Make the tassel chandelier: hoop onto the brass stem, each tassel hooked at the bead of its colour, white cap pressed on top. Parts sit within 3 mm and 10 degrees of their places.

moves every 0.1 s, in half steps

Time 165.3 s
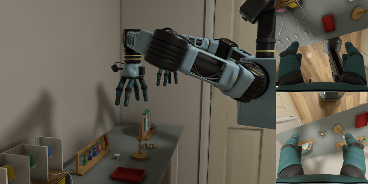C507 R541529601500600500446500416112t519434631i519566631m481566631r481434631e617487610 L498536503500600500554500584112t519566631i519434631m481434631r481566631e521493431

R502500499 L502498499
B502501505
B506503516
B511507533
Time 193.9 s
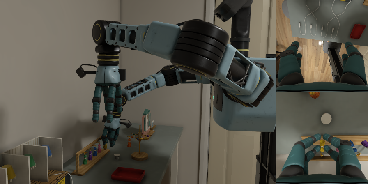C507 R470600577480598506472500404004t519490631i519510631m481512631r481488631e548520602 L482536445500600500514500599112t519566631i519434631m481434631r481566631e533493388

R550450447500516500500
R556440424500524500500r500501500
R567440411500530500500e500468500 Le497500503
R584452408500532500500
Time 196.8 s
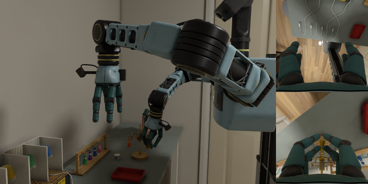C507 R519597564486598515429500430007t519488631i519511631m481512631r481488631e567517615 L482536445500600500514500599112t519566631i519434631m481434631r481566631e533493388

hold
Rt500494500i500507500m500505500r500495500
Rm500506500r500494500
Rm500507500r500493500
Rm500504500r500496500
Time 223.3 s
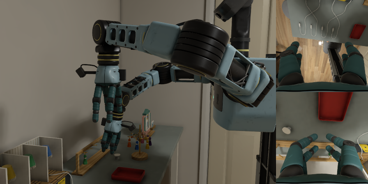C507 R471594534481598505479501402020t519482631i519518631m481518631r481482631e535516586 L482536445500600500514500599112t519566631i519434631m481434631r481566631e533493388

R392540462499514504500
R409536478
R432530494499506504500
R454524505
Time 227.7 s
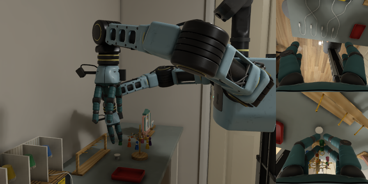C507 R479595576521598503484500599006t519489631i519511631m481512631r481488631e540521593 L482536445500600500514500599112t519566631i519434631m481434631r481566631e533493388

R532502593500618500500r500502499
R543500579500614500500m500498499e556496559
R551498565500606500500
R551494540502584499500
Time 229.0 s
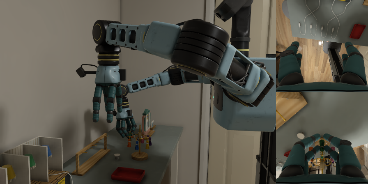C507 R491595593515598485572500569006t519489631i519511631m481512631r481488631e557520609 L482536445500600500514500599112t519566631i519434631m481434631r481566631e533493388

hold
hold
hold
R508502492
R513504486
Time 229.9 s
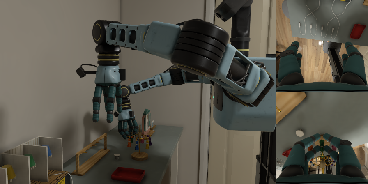C507 R493596590515598485572500569006t519489631i519511631m481512631r481488631e558520610 L482536445500600500514500599112t519566631i519434631m481434631r481566631e533493388

hold
R505502496
hold
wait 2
Rt500488500i500512500m500510500r500491500
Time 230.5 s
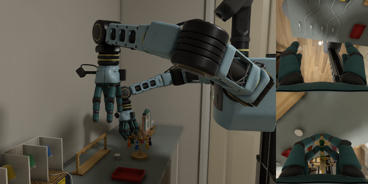C507 R495597589515598485572500569006t519489631i519511631m481512631r481488631e559521611 L482536445500600500514500599112t519566631i519434631m481434631r481566631e533493388

Rt500483500i500517500m500518499r500483499
Rm500519499r500481499
Rm500511500r500488500
Rm500504501r500496501
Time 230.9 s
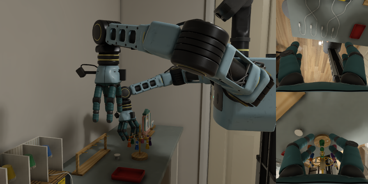C507 R495597589515598485572500569038t519473631i519527631m481528630r481472630e559521611 L482536445500600500514500599112t519566631i519434631m481434631r481566631e533493388

Rm500500501r500500501
R495498505
R485494514m500499500
R471492516500486500500
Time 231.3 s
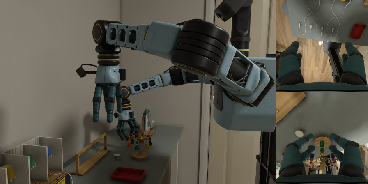C507 R494597590515598485572500569040t519472631i519528631m481529631r481472631e558521610 L482536445500600500514500599112t519566631i519434631m481434631r481566631e533493388

R457494510500460500500
R448500485499432498500
R445506451499414498500
R453510422499402498500e424508421
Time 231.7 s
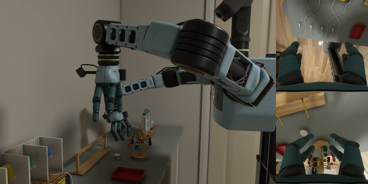C507 R484597587521597491540500592040t519472631i519528631m481528631r481472631e548522602 L482536445500600500514500599112t519566631i519434631m481434631r481566631e533493388

R468514407499396498500e431506424
R490518418501396498500e455504442
R509520442501400498500e474504466
R520522467499414498500
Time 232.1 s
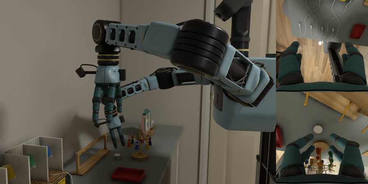C507 R482600574524597506479499598040t519472631i519528631m481528631r481472631e539523592 L482537445500600500514500599112t519566631i519434631m481434631r481566631e533493388

R519520486499432498500
R513514496499456498500
hold
R504502499
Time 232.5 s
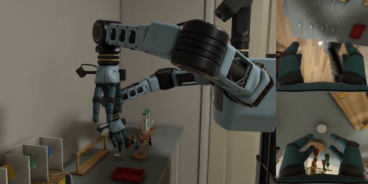C507 R484602573523597512455500589040t519472631i519528631m481528631r481472631e539524592 L482536445500600500514500599112t519566631i519434631m481434631r481566631e533493388

hold
hold
hold
R502510501
R502522501
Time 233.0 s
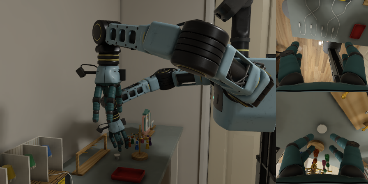C507 R484603573523597512455500589040t519472631i519528631m481528631r481472631e539524592 L482536445500600500514500599112t519566631i519434631m481434631r481566631e533493388

R502534501
R502538501
R504534501
R504528501
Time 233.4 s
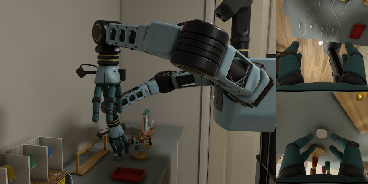C507 R484610574523597512455500589040t519472631i519528631m481528631r481472631e539527590 L482536445500600500514500599112t519566631i519434631m481434631r481566631e533493388

R502518499
R502508499
hold
hold
Rt500505500i500495500m500495500r500506500
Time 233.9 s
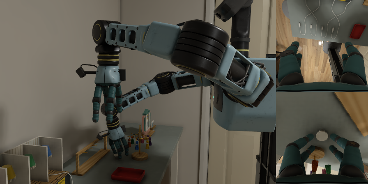C507 R484612573523597512455500589040t519472631i519528631m481528631r481472631e539528589 L482536445500600500514500599112t519566631i519434631m481434631r481566631e533493388

hold
Rt500506500i500495500m500495500
Rt500505500i500495500m500495500r500505500
Rt500503499i500496499m500496499r500504499
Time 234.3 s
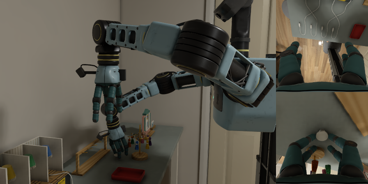C507 R484612573523597512455500589029t519478631i519523631m481523631r481478631e539528590 L482536445500600500514500599112t519566631i519434631m481434631r481566631e533493388

Rt500506498i500490497m500490497r500510497
Rt500510497i500485495m500485495r500515495
Rt500511497i500483495m500485495r500515495
R502496499t500511497m500489496r500511496
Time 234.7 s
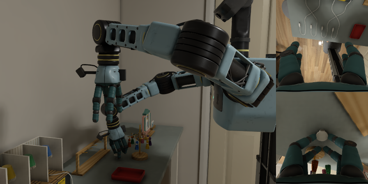C507 R484611573523597512455500589024t519480631i519521631m481509627r481492627e539528590 L482536445500600500514500599112t519566631i519434631m481434631r481566631e533493388

R501486496t500510497i500485495m500496499r500505498
R500470485500504500500t500507498i500488496m500502501r500498501
R496448462500514500500t500505499i500491497m500505502r500495502
R494428440500524500500t500503499i500493498m500507502r500493502e483468482
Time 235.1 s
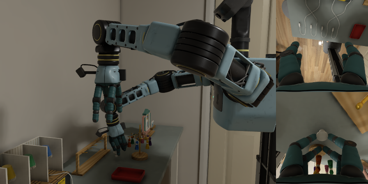C507 R483606570523597511459500591025t519480631i519521631m481510628r481491628e538527590 L482536445500600500514500599112t519566631i519434631m481434631r481566631e533493388

R503404435500534500500i500495499m500507503r500493503e490456494
R519384447500538500500t500502499i500496499m500506502r500494502e504446515
R544376478500538500500t500503499i500495499m500503501r500497501e527444546
R566378507499536498500t500505499i500492498m500499500r500501500e547448564
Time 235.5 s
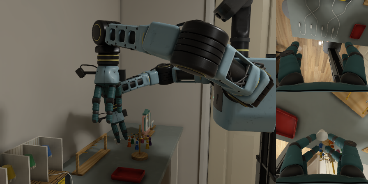C507 R485589561524597507477499597026t519480631i519521631m481516630r481485630e539518592 L482537445500600500514500599112t519566631i519434631m481434631r481566631e533493388

R584388533499534498500t500507499i500489497m500495499r500505499e565450575
R592400549499532498500t500508498i500487496m500493498r500507498
R595420559499528498500t500507498i500489496m500496498r500504498
R594440563499524498500t500505499i500491498m500501500r500499500
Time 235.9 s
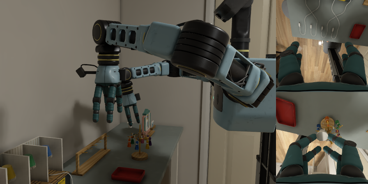C507 R500572568524597502496499600024t519480631i519521631m481511628r481490628e552510606 L482536445500600500514500599112t519566631i519434631m481434631r481566631e533493388

R580466555499518496500t500503499i500493498m500504501r500496501
R560484544499514496500i500495499m500506502r500495502
R534496526t500502500i500496499r500495502
R516500512m500504501r500496501
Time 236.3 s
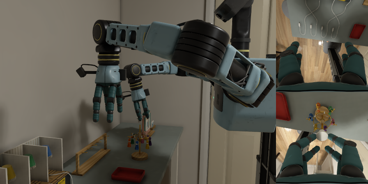C507 R511567576525597499505500600025t519480631i519521631m481515630r481486630e564510614 L482536445500600500514500599112t519566631i519434631m481434631r481566631e533493388

Ri500497499m500503501r500497501
Rt500502499
Rr500498500
Ri500497499m500502500
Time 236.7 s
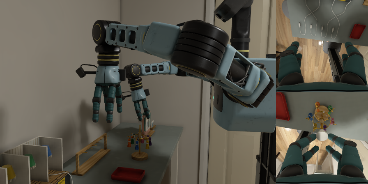C507 R511567576526597499506500600026t519479631i519522631m481518630r481484630e565510614 L482536445500600500514500599112t519566631i519434631m481434631r481566631e533493388

R502506499i500496499m500501500r500499500
R502514499t500505499i500492498m500496499r500504499
R501520498t500508498i500487496m500491497r500509497
R502520499t500509497i500486495m500489496r500510496
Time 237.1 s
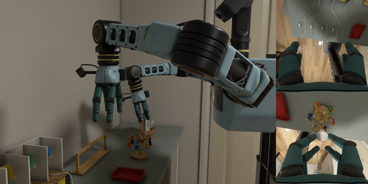C507 R511570576526597499506500600024t519480631i519521631m481514629r481487629e564511614 L482536445500600500514500599112t519566631i519434631m481434631r481566631e533493388

R502520499t500508498i500487496m500493498r500507498
R502518499t500506498i500490497m500499500r500501500
R502514499t500504499i500492498m500504502r500496502
Rt500503499i500494498m500506502r500494502
